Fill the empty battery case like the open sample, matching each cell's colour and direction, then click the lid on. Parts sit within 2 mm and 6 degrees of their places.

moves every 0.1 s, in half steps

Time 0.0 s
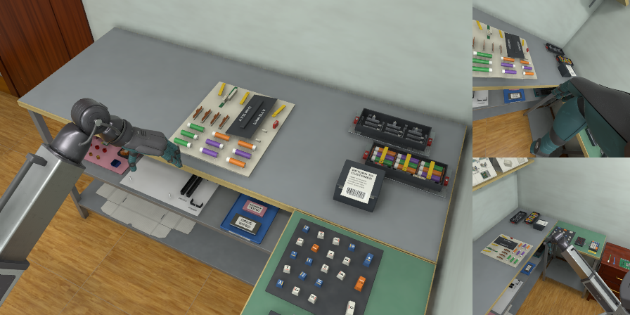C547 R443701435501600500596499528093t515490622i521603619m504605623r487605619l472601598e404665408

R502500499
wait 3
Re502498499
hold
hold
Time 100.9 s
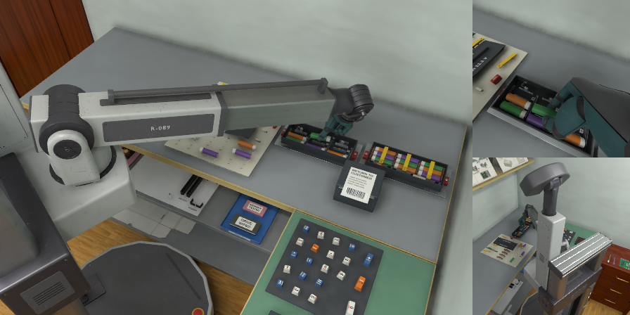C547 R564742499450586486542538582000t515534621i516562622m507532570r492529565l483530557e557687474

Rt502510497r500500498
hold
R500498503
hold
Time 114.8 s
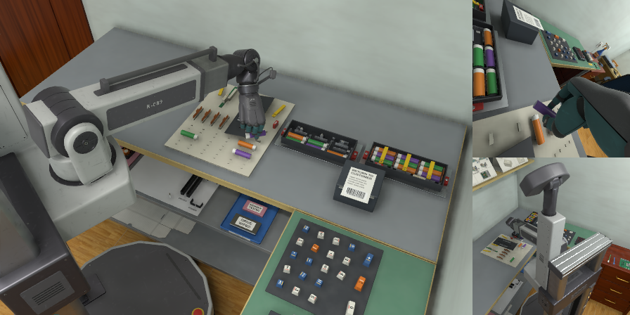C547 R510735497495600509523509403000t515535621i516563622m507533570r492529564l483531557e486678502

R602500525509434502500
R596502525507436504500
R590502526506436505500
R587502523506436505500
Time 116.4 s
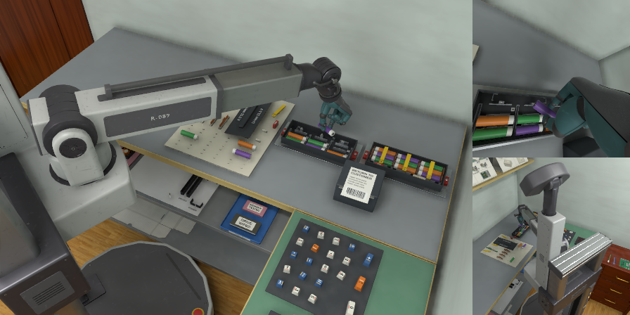C547 R569735501478594475580532551000t515535621i516563622m507533570r492529564l483531557e537676487

R542518463493438505500
R537524466494446503500
R531526469496456502500
R523522478497470500500
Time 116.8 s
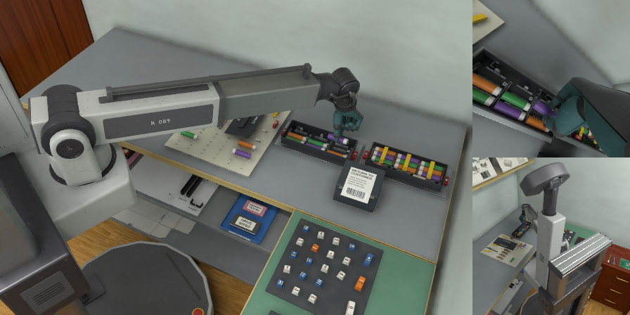C547 R577739493488593464554536576000t515535621i516563622m507533570r492529564l483531557e548680480

R515516484497480500500
R507508493
R503502497500496500500
hold
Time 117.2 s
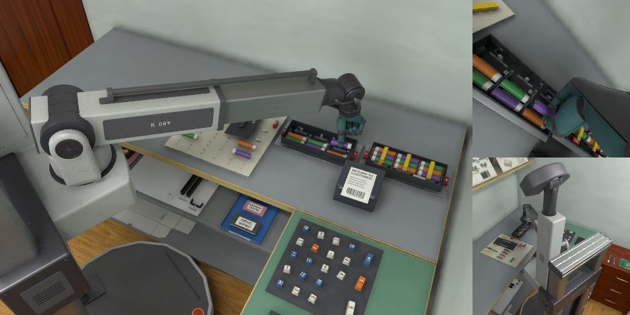C547 R579742491492592462547537580000t515535621i516563622m507533570r492529564l483531557e550682478

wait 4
R500498500
hold
Rt502511496i501490498l501500500
hold
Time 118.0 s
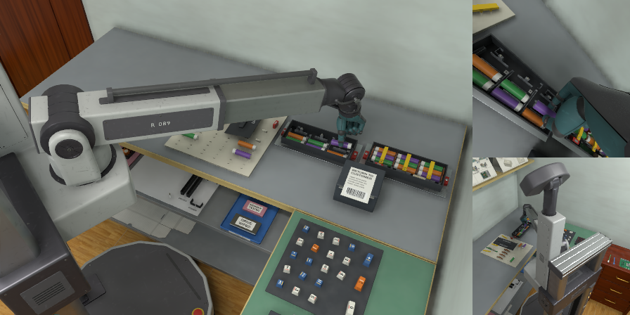C547 R579741491492592462547537580000t515535621i516563622m507533570r492529564l483531557e550682478

Rt503513496i502487497
R499508501
R497520503497502500500
R497528503
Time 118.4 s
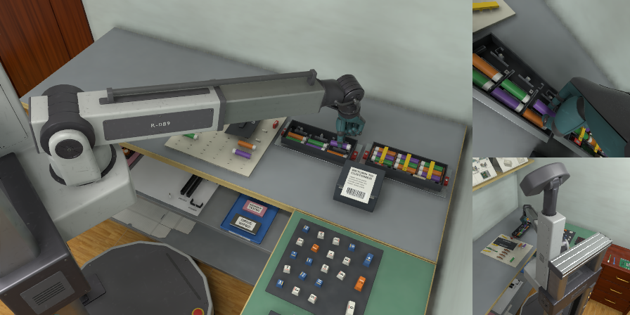C547 R579743491492592462547538580000t516536622i516563622m507533570r492529564l483531556e550683479

R499528501
R499522501500502500500
R497510503t500513495
R497502503
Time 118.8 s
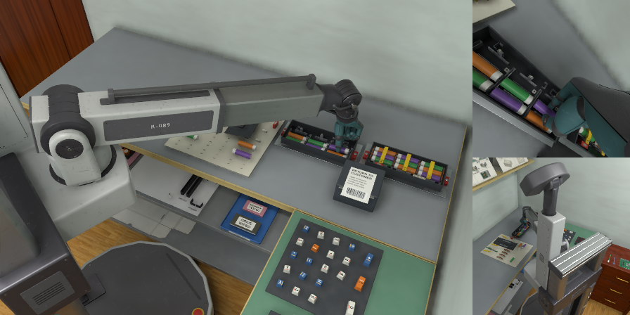C547 R578748492491592461548538579000t516536622i516563622m507533570r492529564l483531556e549687479

R496500502
R496500502503500506500
R500500500508500515500
R503502500509498517500
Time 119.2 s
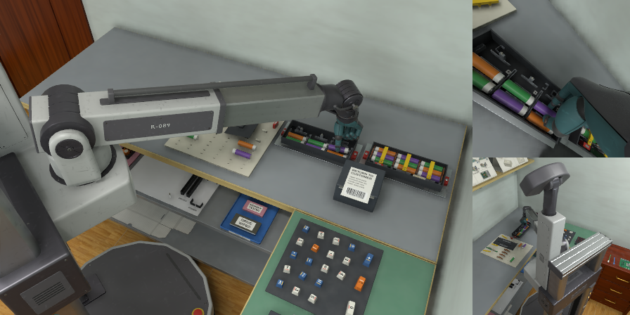C547 R578748492487592463546538580000t515536621i516563622m507533570r492529564l483531556e551687478

hold
hold
hold
Rt501506498i501493499r500500499
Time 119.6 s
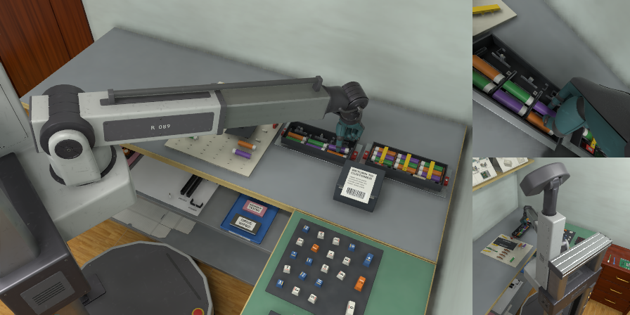C547 R578748492484592465544538581000t515536621i516563622m507533570r492529564l483531556e554687477

Rt501500500i500499500r500500501
Rt500499500i500501500r499500500
Rr500500499
Rt500500499i500501500r500500499
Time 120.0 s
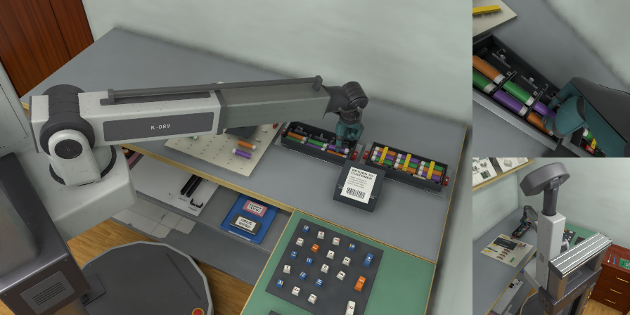C547 R578748492484592466544538581000t514534622i515564623m507533570r492529564l483531556e554687478

Rt500499500i500502500
Rt500498500
Ri499502500
R501498499i499502500
R501496499
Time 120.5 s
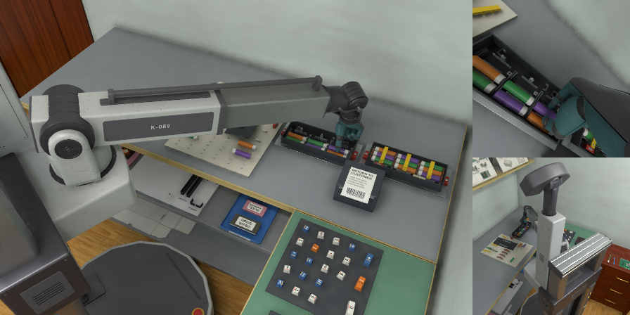C547 R578748492484592465544538581002t514533621i515567623m507533570r493529564l483531556e554687477

R503488500i500501500
R506478500t500499500i500499500m500500503r500500503l500500502
R515470498504500498500t500498501i500498500m500500507r499500503l499500505
R532472494510500498500m499502511r499501509l499501510
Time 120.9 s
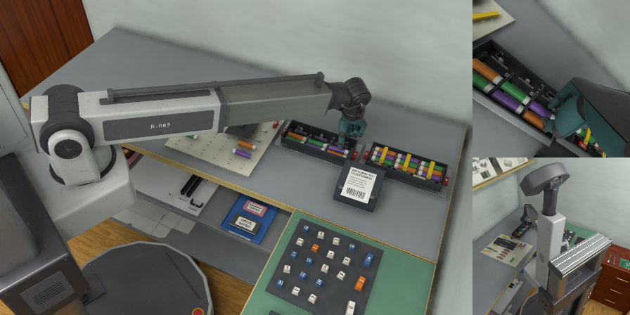C547 R579744492484593466544537582002t514532622i515566623m507532573r492529567l483531558e555684477

R539478493511500497500t501498500m499502507l500500506
R534484496510498495500t501499500m500501505r500501504l501500506
R521490498m500501503r500501503l500500505
R510496498503500500500m500501503r500501503
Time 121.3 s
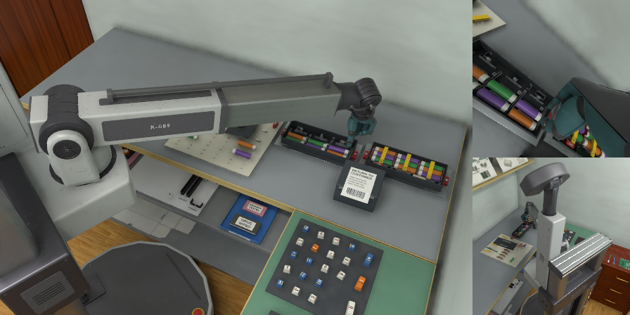C547 R586740491487595472544531584005t515530622i515565623m506534582r492530575l482531568e560681473

Rm500502505r499501503
Rl500501502
hold
R494504503t500504500i501497500r500500501l500501502
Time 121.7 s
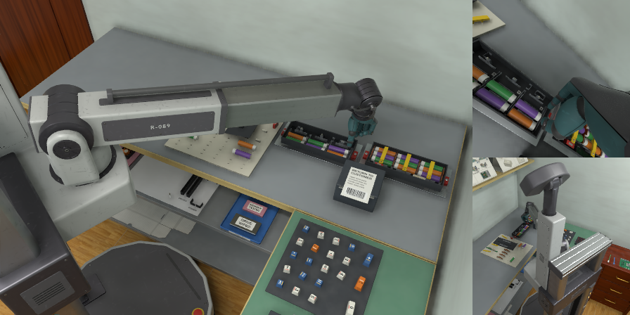C547 R586740491486595473545530584005t515530622i515565623m506536586r491531578l482532570e560681473

R485510508t500505500i501495499
R475518512t500505500
R468526517t500504500i500497499
R472528515t500503500i500499500
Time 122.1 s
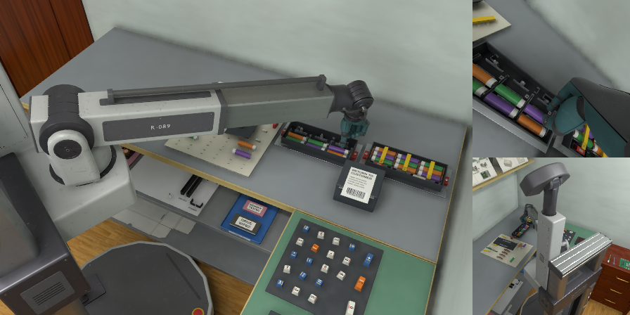C547 R581744493486595473545530584000t515536622i516560621m506536587r491531579l481532571e556684475

R485526508t500500499i500502501
R494524503t501512495i501495499m500500498r500500498l501500499
R500522503t500499500i500501500m500500501r500500499l501500500
R501518501t501499501i500498500m500500501
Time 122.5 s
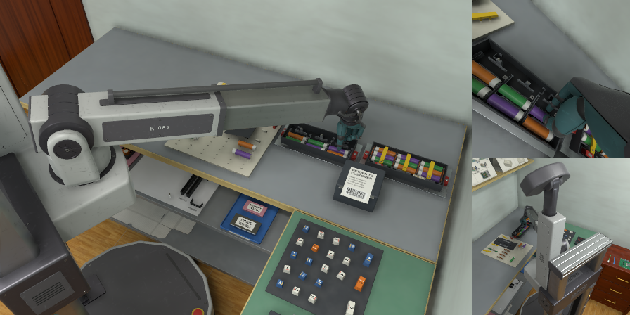C547 R579748494486595473545531584000t514534622i517559622m506536586r491531578l482532570e554688475

R503516503t502507498i501495499m500500499r500500499l501500500
R501506501m500499497r500499497l501500498
R501492501501498499500t502510497m500499497
R501472499507498495500t501504500i499504501m500500502r500500501l500501501
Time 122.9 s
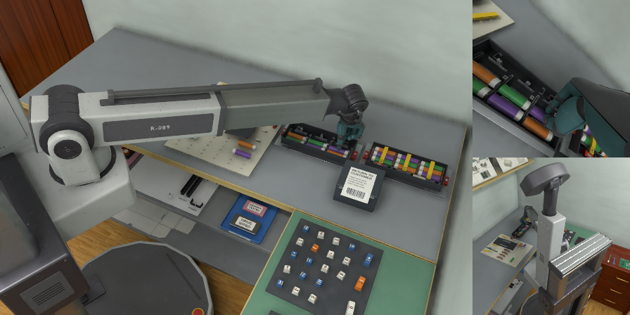C547 R579747494487595472544531584000t515536621i518553620m506535584r491531576l482532568e554688476

R501450499517500491500t501503500
R498444496524500489500t500499501
R498454496521500489500
R500472497514500494500
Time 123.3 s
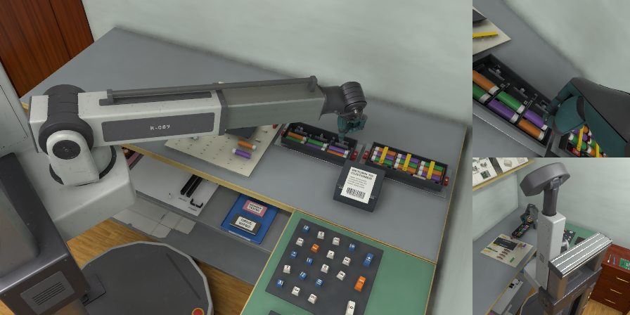C547 R579737494495599486546515588000t515538622i517558621m506536587r491531578l482532570e549681469

R500488500
hold
hold
R502500504500508500500t500498500i500502500
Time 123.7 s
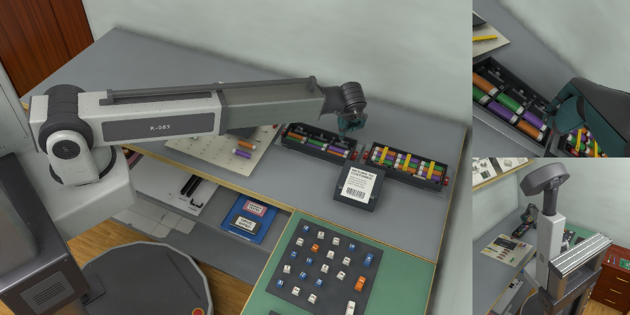C547 R579736494495599488546513588000t515538622i517558622m506536587r491531578l482532570e549680468

R502498510501516499500t500494500i499505501
R502496515501528499500t500491500i499508501
R501496520500540500500t500490500i499510501
R500496521501552499500t500489500i499511500
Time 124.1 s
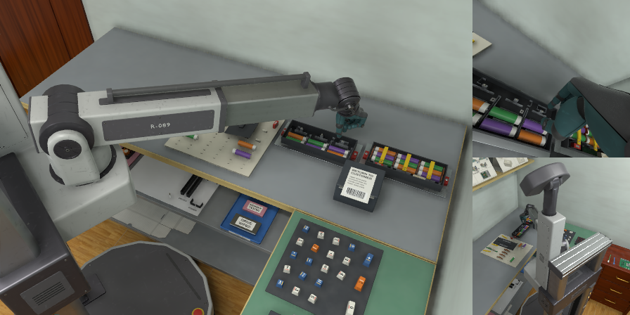C547 R579735497492599490566512574009t515528622i515568623m506536587r491531578l482532570e545679471

R497496519501562499500t500490500i500510500
R492496515501566499500
R491498510501568499500i500503500
R485500505500568497500
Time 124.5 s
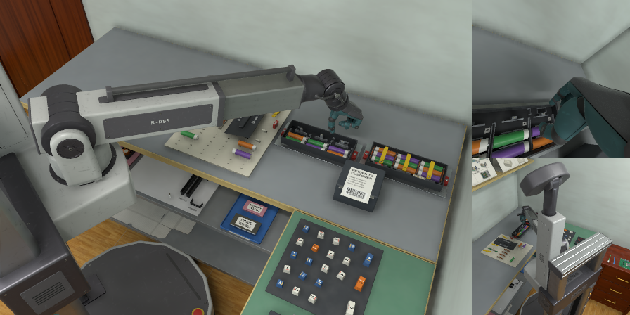C547 R578735500490599496593511536021t515520622i515576623m507536587r491531578l482532570e536679479

R480500498500568497500
R471500493500566497500
R464500489500568497500
R458500484500568497500
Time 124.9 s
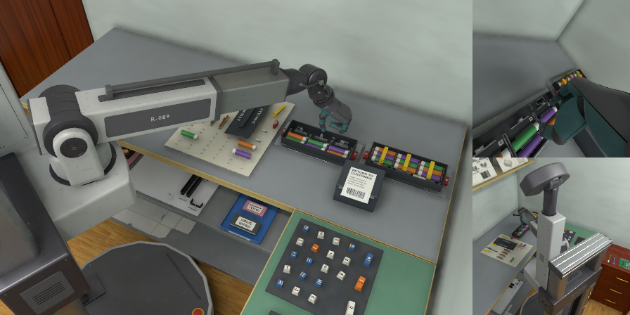C547 R571734499492600502599508488021t515520622i515576623m507536587r491531578l482533570e526679486

R453500484499568499500
R444502481499566499500
R437502480496566499500
R428500478496568499500
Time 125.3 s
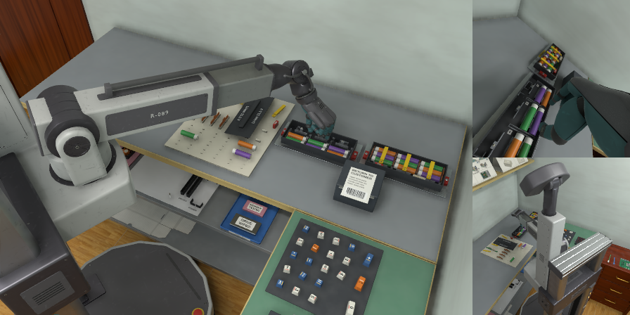C547 R559735495496600505582506443021t515520622i515576623m507536587r491531578l482533570e516680492

R423500481497568500500
R413502483497568500500
R407502483496568502500
R402502489497568503500
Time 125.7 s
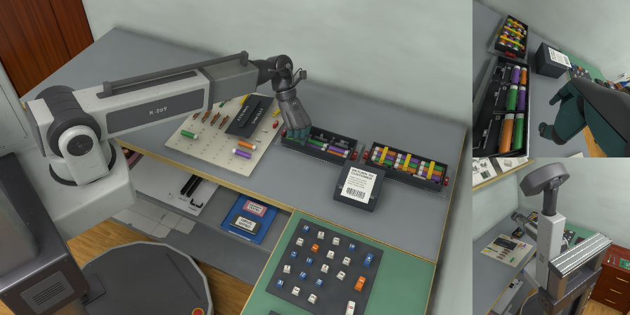C547 R543735492500600505551505414021t515520622i515576623m507536587r491531578l482533570e506680497

R398502493497568503500
R392502496497566503500
R388506501496566504500
R386512507496566504500
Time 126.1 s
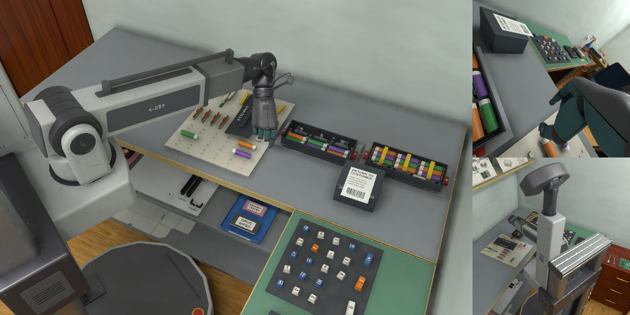C547 R518735491503600504499504400021t515520622i515576623m507536587r491531578l482533570e495680501

R389520512496566504500
R399526516497558506500
R417530517497548506500
R441526514499536504500
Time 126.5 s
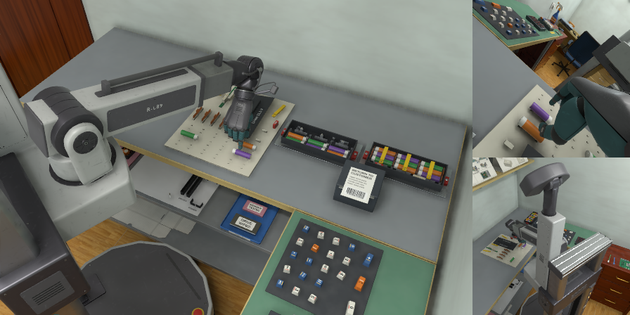C547 R500740493503600501464502407021t515520622i515576623m507536587r491531578l482533570e487685504

R461518510500524506500
R480510507
hold
R500502500501500501500
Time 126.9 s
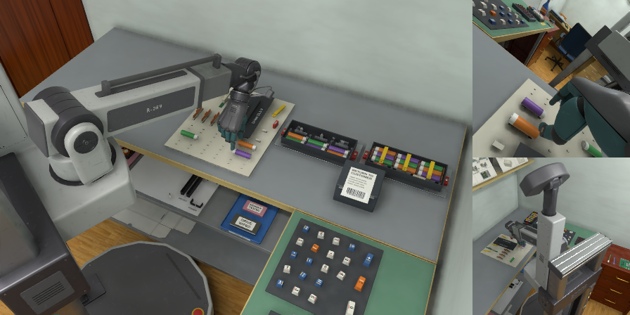C547 R495743495502600501455501411021t515520622i515576623m507536587r491531578l482533570e485687505

hold
hold
R505508494499502501500t500502500i500494500
R508518488t500505500i500491499
